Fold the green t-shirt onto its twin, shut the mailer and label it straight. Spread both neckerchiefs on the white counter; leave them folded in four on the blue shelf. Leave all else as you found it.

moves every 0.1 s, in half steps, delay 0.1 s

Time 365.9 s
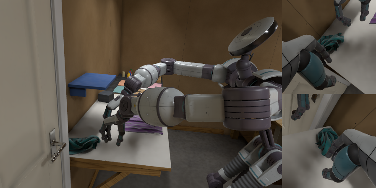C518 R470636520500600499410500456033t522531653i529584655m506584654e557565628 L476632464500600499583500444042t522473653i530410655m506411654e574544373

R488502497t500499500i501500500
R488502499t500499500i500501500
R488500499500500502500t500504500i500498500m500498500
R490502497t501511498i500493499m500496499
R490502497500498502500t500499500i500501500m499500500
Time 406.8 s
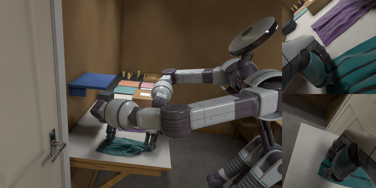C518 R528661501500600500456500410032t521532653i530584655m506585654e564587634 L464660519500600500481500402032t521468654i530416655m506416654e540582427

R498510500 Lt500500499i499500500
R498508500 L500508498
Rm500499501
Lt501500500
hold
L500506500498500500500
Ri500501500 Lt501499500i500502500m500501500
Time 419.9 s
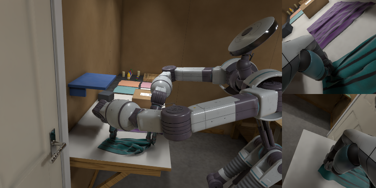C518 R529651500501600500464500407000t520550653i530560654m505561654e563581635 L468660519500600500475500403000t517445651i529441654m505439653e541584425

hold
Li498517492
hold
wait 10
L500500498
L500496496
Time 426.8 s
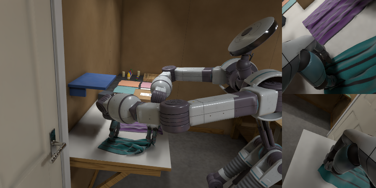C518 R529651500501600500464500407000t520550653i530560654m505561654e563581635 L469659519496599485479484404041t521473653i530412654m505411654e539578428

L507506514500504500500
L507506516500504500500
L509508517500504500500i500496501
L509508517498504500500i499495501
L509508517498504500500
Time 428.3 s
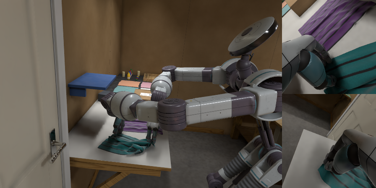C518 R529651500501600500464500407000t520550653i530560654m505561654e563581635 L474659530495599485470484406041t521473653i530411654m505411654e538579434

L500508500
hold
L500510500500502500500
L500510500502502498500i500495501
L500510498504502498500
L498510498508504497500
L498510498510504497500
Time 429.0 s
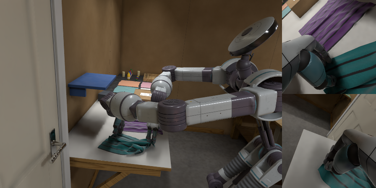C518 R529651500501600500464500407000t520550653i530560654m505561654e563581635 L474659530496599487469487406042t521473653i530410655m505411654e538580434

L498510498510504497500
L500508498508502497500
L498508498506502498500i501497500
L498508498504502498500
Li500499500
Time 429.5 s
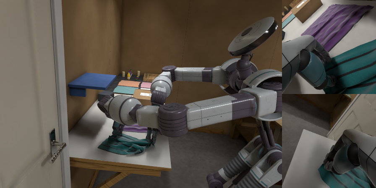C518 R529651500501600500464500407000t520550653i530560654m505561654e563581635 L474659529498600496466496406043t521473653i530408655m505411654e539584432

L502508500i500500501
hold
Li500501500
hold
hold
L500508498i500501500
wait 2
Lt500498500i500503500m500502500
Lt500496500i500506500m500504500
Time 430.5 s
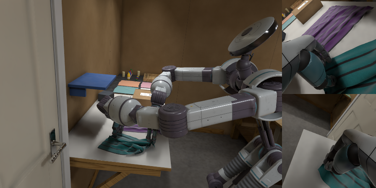C518 R529651500501600500464500407000t520550653i530560654m505561654e563581635 L474659530499600497465497406042t521473653i530410655m505411654e539585432

Lt500496500
Lt500496500i500506500m500504500
Lt500497500i500505500m500504500
Lt500497500i500505500m500504500
L500508498t500496500i500505500m500504500
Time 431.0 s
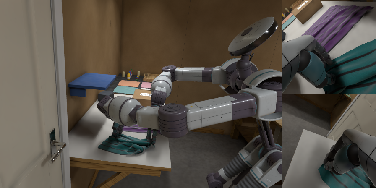C518 R529651500501600500464500407000t520550653i530560654m505561654e563581635 L474659530499600497465497406029t522468653i530418655m505418654e539585432

Lt500496500i500505500m500504500
Lt500496500i500505500m500504500
Lt500496500i500505500m500504500
L500508498t500496500i500504500m500504500
Lt500496500i500504500m500504500
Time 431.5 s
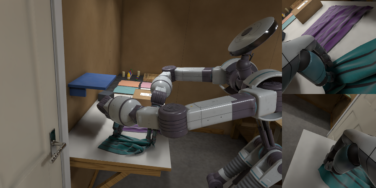C518 R529651500501600500464500407000t520550653i530560654m505561654e563581635 L474660530499600497465497406016t522462653i530426654m505424654e539585432

Lt500496500i500504500m500504500
Lt499496500i500504500m500504500
L498508498t499496500i500503500m500504500
Lt500495500i500503500m500504500
L500508498t500495500i500503501m500504501
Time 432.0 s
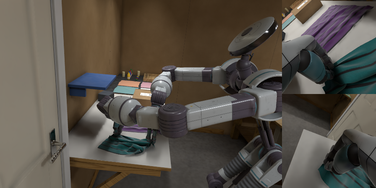C518 R529651500501600500464500407000t520550653i530560654m505561654e563581635 L474660530499600497465497406004t521456653i530433654m505430654e539585432

Lt500495500i500503501m500504501
Lt500495500i500504500m500505500
Lt500494500i500504500m500506500
Lt500494500
L500508498t501495498i500503499m500501499
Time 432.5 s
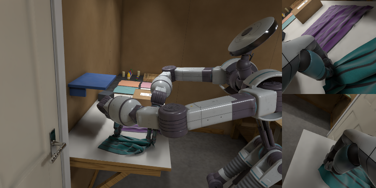C518 R529651500501600500464500407000t520550653i530560654m505561654e563581635 L474660530499600497465497406000t521451654i530437655m505438655e539585432

Lt502483494i499511496m501505497
Lt503472489i499518492m501508496
Lt504467486i499521490m501510495
hold
Li496520491
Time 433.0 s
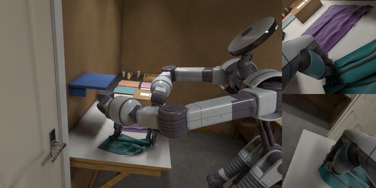C518 R529651500501600500464500407000t520550653i530560654m505561654e563581635 L474660529499600497465496406000t520447653i531439654m506441653e539585432

hold
hold
hold
hold
hold
hold
L500508498
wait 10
L500500498
L500500498502500498500
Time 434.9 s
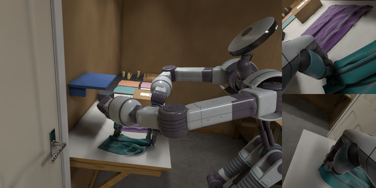C518 R529651500501600500464500407000t520550653i530560654m505561654e563581635 L474660529499600497465496406000t519447653i531439654m506441653e539585432

L500494496
L500488494502500498500
L497482492502500500500
L497482492502498500500
L497482490502498500500
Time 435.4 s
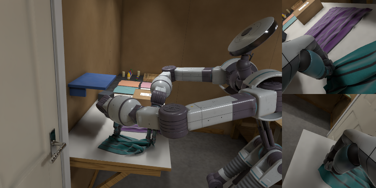C518 R529651500501600500464500407000t520550653i530560654m505561654e563581635 L473657528500600498465498406000t519447653i531439654m506441653e539585431

L497482490502498500500m501507496
L495484490502498500500
L495484490502498498500
L495486488502498498500t505471487
L495488486
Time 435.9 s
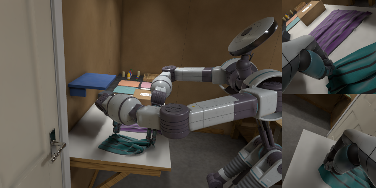C518 R529651500501600500464500407000t520550653i530560654m505561654e563581635 L472652526500600500467500406000t519447653i531439654m505441653e540583428

L495490488500498500500
L495492492500498500500t501502500i499496500m500494501
hold
Lt501503500i500497500m500494502
Lt501499499i500501500m500498501
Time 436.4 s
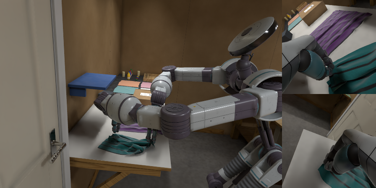C518 R529651500501600500464500407000t520550653i530560654m505561654e563581635 L471650523500600500469500405000t520448653i531435655m505436654e540583426

Lt501497499
Lt501497499i500502499
L502504498496500500500t501506501i500493501m500493501e498490502
L502508498492502503500t501521502i501482502m500482501e496486504
L502510498490504505500t501527501i500473501m500477501
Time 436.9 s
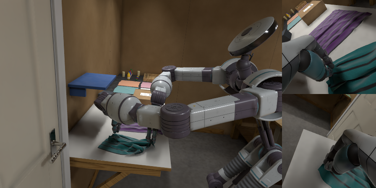C518 R529651500501600500464500407000t520550653i530560654m505561654e563581635 L472651523500600499468499405000t520452653i531431656m505431655e540582427

L502512498490504505500t500525499i499480499m500477499
L502510496490502505500i499486498m500485499
L504510496490502503500t501506500i499494499
hold
hold
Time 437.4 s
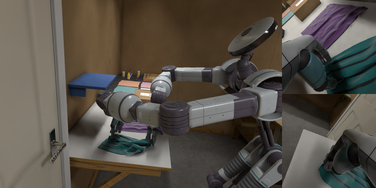C518 R529651500501600500464500407000t520550653i530560654m505561654e563581635 L472654522496599490466490407055t521480653i530405655m505404655e539580428

hold
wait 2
L502502504502502500500t500493500i500505500m501504500
L505504508t500492500i500508500m501508500
L509506509504504500500t500492500i500511500m500510500
L509506511504504498500t500494500i500506500m500505500
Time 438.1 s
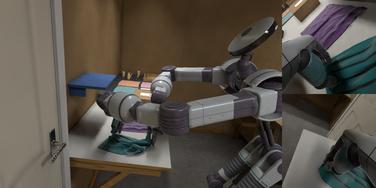C518 R529651500501600500464500407000t520550653i530560654m505561654e563581635 L473654523496600491465490407043t522474654i530411655m506410655e539580428

L509506509504504498500t500495500i500505500m500505500
L507504508t500498499i500503499m500501499
L504502504t500493498i500506498m500504499
L502500502t499500500i500501500m500501500
Lt500496499i500502500m500502500
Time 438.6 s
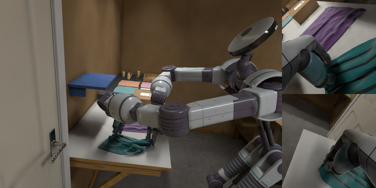C518 R529651500501600500464500407000t520550653i530560654m505561654e563581635 L474655525497600493463493408027t522466653i530420654m506416654e539582429

Lt501492498i500504499m500502499
Lt500501500i500498500m500501500
hold
L500502500
L500508500t500502501
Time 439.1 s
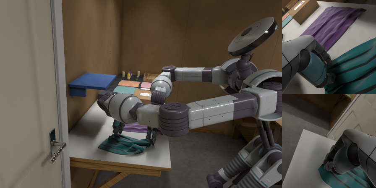C518 R529651500501600500464500407000t520550653i530560654m505561654e563581635 L475655525497600493463493408028t522466653i530418654m506417654e540582429

L500514500
L500518500
L500520500
L500520500500502500500
L500518500
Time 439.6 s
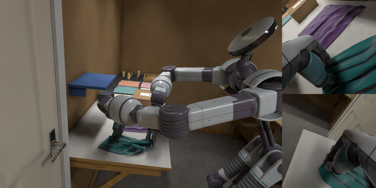C518 R529651500501600500464500407000t520550653i530560654m505561654e563581635 L474659525497600493463493408029t521467653i530418654m506417654e540584429

L500516500
L500512500500500500500
Li500498501m500499501
L500510498i500497502m500498501
Li500496502
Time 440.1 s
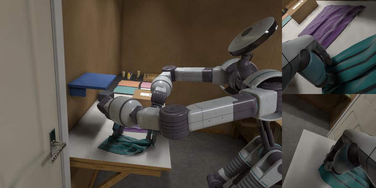C518 R529651500501600500464500407000t520550653i530560654m505561654e563581635 L475660525498600495462494408027t521467653i530420654m506419654e540585430

L500508498
hold
Li500495501
hold
Li500495501m499499501
Li500494501
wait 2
Lt500498500i500498501m500501500
Lt500495500i500504500m501505500
Lt500494500i500505500m501506500
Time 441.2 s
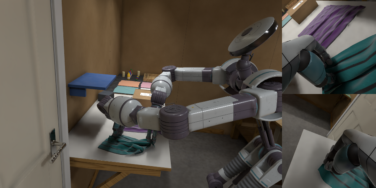C518 R529651500501600500464500407000t520550653i530560654m505561654e563581635 L475659525497600494462494408027t522466653i530418655m505418655e540585430

Lt500495500i500506500m500506500
L498508498t500495500i500506500m500506500
Lt500495500i500506500m500506500
Lt500495500i500506500m500506500
L500508498t500495500i500506500m500506500
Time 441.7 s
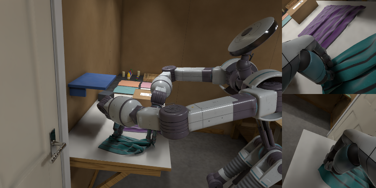C518 R529651500501600500464500407000t520550653i530560654m505561654e563581635 L474659525498600494462494408010t522458653i530427655m506428655e540585430

Lt500495500i500506500m500506500
L500510496t500495500i500506500m500506500
Lt500495500i500506500m500506500
Lt499494499i500506499m500505499
L500508498t499494499
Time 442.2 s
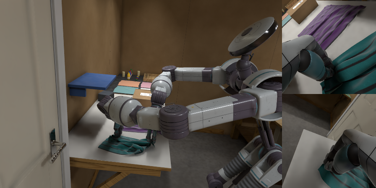C518 R529651500501600500464500407000t520550653i530560654m505561654e563581635 L475660525497600494462494408000t522451654i530435656m506437655e540585430

L500508498i500505498
L500508498t502485495i499511496m500505498
Lt503475490i499518493m501508496
Lt504470487i499521491m501509495
L500508498i498521490m501508495
L500508498
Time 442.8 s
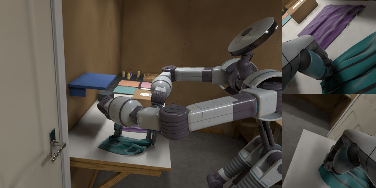C518 R529651500501600500464500407000t520550653i530560654m505561654e563581635 L475660525497600494462493408000t520448653i531438655m506442653e540585430

Lm501507496
Lt505471487
hold
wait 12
L500502498500500500500
hold
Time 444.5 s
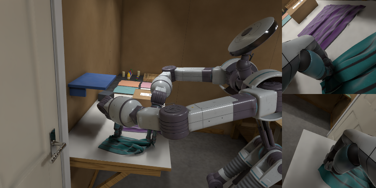C518 R529651500501600500464500407000t520550653i530560654m505561654e563581635 L474660525497600494462494408000t520447653i530438655m506442653e540585430

L500496496
L500490496502500500500
L500484496
L502484496502500498500
L500482496
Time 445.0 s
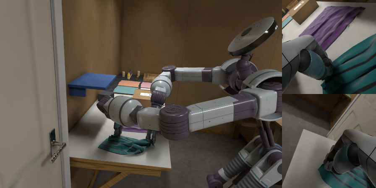C518 R529651500501600500464500407000t520550653i530560654m505561654e563581635 L475657524498600495462495408000t520447653i530437655m506442653e540585429

L500484496
L500488498502500500500
L500492498
hold
hold
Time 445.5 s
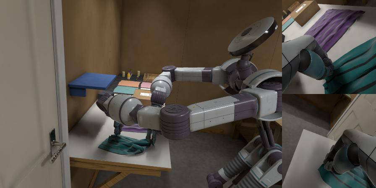C518 R529651500501600500464500407000t520550653i530560654m505561654e563581635 L475654524498600496462496408000t520447653i530437655m506442653e540584427

Lt501501501i500498500m500494502
Lt501502500m499494501
Lm499495501
Lt501498499i500502499m499498500
Lt501496499i500503499
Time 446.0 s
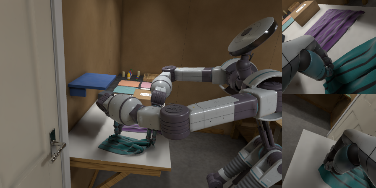C518 R529651500501600500464500407000t520550653i530560654m505561654e563581635 L475654524498600496462496408000t520448653i530435655m505436654e540584427

Lt501497499i500502499m500501500
hold
Lm501501500
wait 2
R500498500 L500498498
R500496498 L500494496500498500500
R502492498500498500500 L497490492502496500500
R502488496 L497488490502496498500
R502484496500496500500 L497486486502496498500
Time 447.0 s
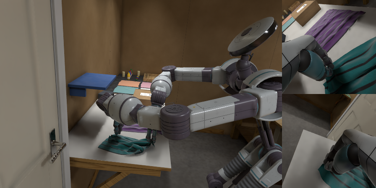C518 R529650500501600500465500407000t520550653i530560654m505561654e563580635 L474653523498600497463496407000t520449653i530435655m506436654e541584426

R502482494 L497482484502496500500
R502480494500496502500 L497480482502494500500e504486478
R503478492500496502500 L499476480502494498500e506486477
R503476490500496500500 L496474478504494498500e506488477
R503474490500496500500 L496474476504494500500
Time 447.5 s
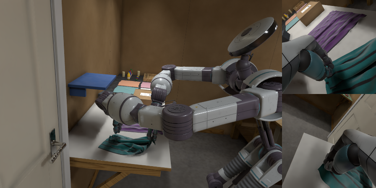C518 R529646499500600500467500405000t520550653i530560654m505561654e562578634 L474648519500600498467498405000t520449653i530435655m506436654e542581422

R503478490500496500500 L496476476502494500500
R503476490500496500500 L498474476500494500500
R503476488500496500500 L498474476500494498500
R503476488500494500500 L498476476
R503478488 L498476476500496500500
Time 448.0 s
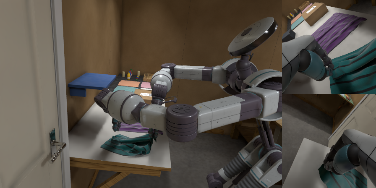C518 R530639496500600500471500404000t520550653i530560654m505561654e560575632 L473641512500600500473500404000t520449653i530435655m506436654e544578415

R501476488500496500500e491480489 L498474476500496500500
R503476486500496498500 L500474476500496500500
R503476486500496500500 L500474476500496500500
R503478486500496500500 L498476474500494500500e508482477
R503478486500496500500 L498476474
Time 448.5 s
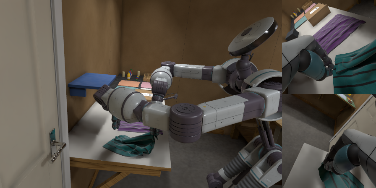C518 R531633492500600500475500403000t520550653i530560654m505561654e558571629 L473635506500600500476500403000t520449653i530435655m506436654e546576410

R503478484500496500500 L500476476500496500500
R503478484500496500500 L500476474500496500500
R503478484500494500500 L500474474500496500500
R503480484 L500476476500496500500
R503480486500496500500 L500478478500496500500
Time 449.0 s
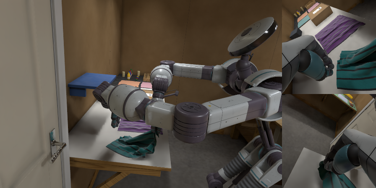C518 R531627488500600500479500402000t520550653i530560654m505561654e556568626 L473628500500600500480500402000t520449653i530435655m506436654e548572404

R503482486 L501482480500496498500
R501486488500496500500 L501484482500496498500t501498499
R501490488 L499486484i501501500
R501490492 L499488486500498500500e505486490
R502492494 L501492490
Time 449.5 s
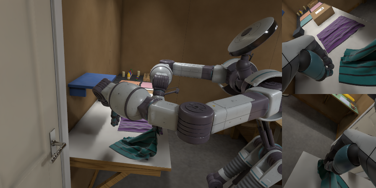C518 R532623485500600500482500402000t520550653i530560654m505561654e554566622 L473623494501600500483500401000t520449652i530435655m506436654e550570400

R502494496500498500500 L502494494
Li499502499
hold
hold
hold
L500498496500496500500i500501500
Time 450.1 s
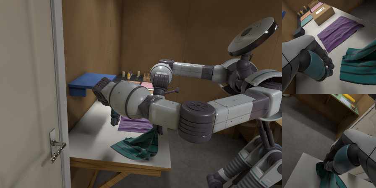C518 R532622484500600500483500402000t520550653i530560654m505561654e554566621 L473622493501600500484500401000t520449652i530435655m506436654e551569399

L499498490500494500500t501508501i500492501m500491501
R500498500 L499496484500492500500t501525502i501476502m500474501
Re500492500 L499496480500492500500t501535501i500461501m500469500
R500496500 L498494476500490500500t500530499i499473499
R500496502 L500494476500490500500t500518499i499485498m500484499
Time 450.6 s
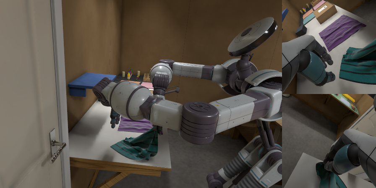C518 R532622484500600500483500402000t520550653i530560654m505561654e554565621 L473621490501600500489500401038t521471654i531411657m506413655e553568396

R500496502 L500496474500488500500
R498494502 L500494472500486502500t500502500i500498499m500494500
R498494500500498500500 L500492468500486502500
R500494500 L502492466500484500500
R500494502 L502494466500482500500e522488470
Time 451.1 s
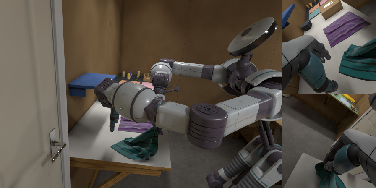C518 R532620484500600500483500401000t520550653i530560654m505561654e554564622 L473620483500600500500500400071t521488653i530397654m506397654e557567390

R500492502 L501492464500482500500
R498490504 L503490462500480500500
R498490504500498500500 L505492460500480500500
R498488502 L507494459500478500500
R498488502 L507494459500476500500
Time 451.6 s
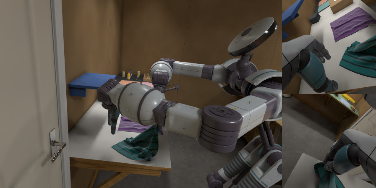C518 R532618485500600500484500401000t520550653i530560654m505561654e554564622 L474618473500600500518500402071t521488653i530397654m506397655e564565381

R498486504 L507494459500476500500
R496486504500498500500 L507494461500476500500e534484468
R496486504 L507494463498476502500
R496486504 L508494467498476502500
R498486504 L510498469500476500500
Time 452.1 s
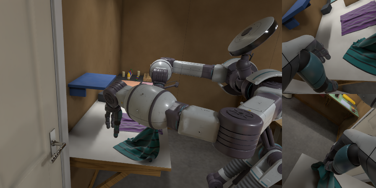C518 R531614486500600500485500401000t520550653i530560654m505561654e554562623 L475616463500600500539500408071t521488653i530397654m506397655e573562372

R496484504 L510498469502476502500
R494484504500498500500 L512498471504472506500
R492484505 L516500473505466510500
R490480507 L520500473507464510500
R487478509500498500500 L522500472507464512500
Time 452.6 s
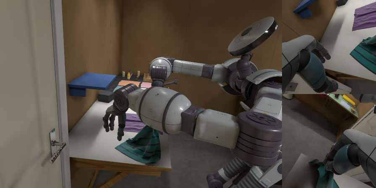C518 R530611487500600500486500401000t520550653i530560654m505561654e555561624 L478616455497600502561503421071t521488653i530397654m506397655e583562364

R483478509e502486504 L524500472507466512500
R480478507 L526500474507466512500
R478476508 L526502474507464512500e554498470
R479478510500498498500 L526502476507466512500e546498477
R484486507 L517500487505480508500
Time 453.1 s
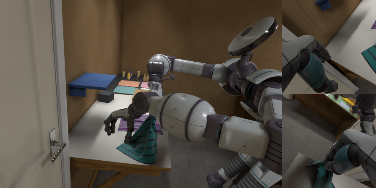C518 R525605489500600500487500401000t520550653i530560654m505561654e555558624 L484616448486599505582514445071t521488653i530397654m506397655e598562355

hold
hold
hold
hold
hold
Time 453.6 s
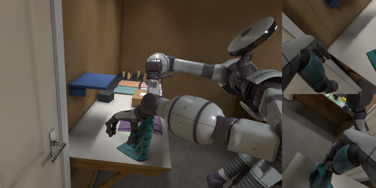C518 R523603490500600500488500401000t520550653i530560654m505561654e555558624 L486616447482598506586518453071t521488653i530397654m506397655e602562353

R490488505 L513500491502484504500
R478480508 L525502482507470508500
R472474508 L531502480507464512500
R474474508500498500500 L529502484507464512500
R472474508e497484492 L527502488507464512500
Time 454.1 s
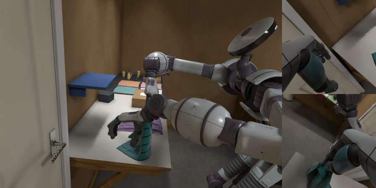C518 R520600491501600499488500401000t520550653i530560654m505561654e555557624 L490616444477597505592524469071t521488653i530396654m506397655e608563351

R470478508 L525502490507466512500
R470478506 L524504494507466512500
R474482504502498500500 L522504496511466509500
R472480502 L520504499519472507500
R472480502 L518506499526476504500
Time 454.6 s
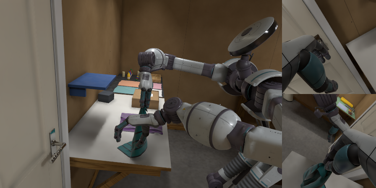C518 R513594493501600500489500401000t520550653i530560654m505561654e554555622 L496617441466594504594534501071t521488653i530396654m506397655e612566349

R474478500 L520510501532478504500
R472478500500498502500 L520510503532480504500
R470480502 L519512507532480504500
R470482504e495490488 L519514511532480504500
R468480502e495488486 L517516515532478504500
